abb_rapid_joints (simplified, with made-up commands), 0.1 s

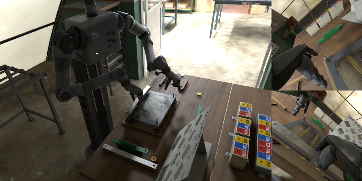R joints -6 22 -72 116 -31 -74 63, 304 46 92, 1 1 -100, 97 23 1, 22, tips 17 26 124, 25 65 125, 6 65 125, -14 65 121. L joints -8 59 -39 120 -1 -60 79, 440 285 93, 0 0 -100, -96 -29 0, 63, tips 17 9 123, 28 -97 126, 6 -44 75, -13 -41 66. Torso joints 818. Base. Camera 991 -745 893, -54 62 -57, 78 63 -6
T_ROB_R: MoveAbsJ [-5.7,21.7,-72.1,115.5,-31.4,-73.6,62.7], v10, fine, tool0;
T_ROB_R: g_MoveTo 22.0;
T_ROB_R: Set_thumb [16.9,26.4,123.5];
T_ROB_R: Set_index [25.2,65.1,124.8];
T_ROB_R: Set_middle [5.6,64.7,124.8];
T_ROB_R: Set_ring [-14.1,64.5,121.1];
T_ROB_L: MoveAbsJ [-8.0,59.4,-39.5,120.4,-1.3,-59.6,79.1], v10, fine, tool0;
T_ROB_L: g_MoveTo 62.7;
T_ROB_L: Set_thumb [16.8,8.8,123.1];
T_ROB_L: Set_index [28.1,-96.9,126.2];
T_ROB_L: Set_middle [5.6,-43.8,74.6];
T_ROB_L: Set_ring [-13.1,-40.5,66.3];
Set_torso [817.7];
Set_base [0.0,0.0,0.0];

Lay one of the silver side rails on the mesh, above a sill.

T_ROB_R: MoveAbsJ [-5.9,21.9,-72.0,114.1,-31.7,-72.1,63.6], v60, fine, tool0;
T_ROB_R: g_MoveTo 7.3;
T_ROB_R: Set_thumb [19.9,55.7,113.4];
T_ROB_R: Set_index [24.2,48.2,118.8];
T_ROB_R: Set_middle [5.6,54.3,121.2];
T_ROB_R: Set_ring [-14.2,60.7,120.0];
T_ROB_L: g_MoveTo 62.6;
T_ROB_L: Set_thumb [17.1,8.2,123.3];
T_ROB_L: Set_index [28.3,-101.2,124.6];
T_ROB_L: Set_middle [5.6,-43.8,74.1];
T_ROB_L: Set_ring [-13.2,-40.5,65.8];
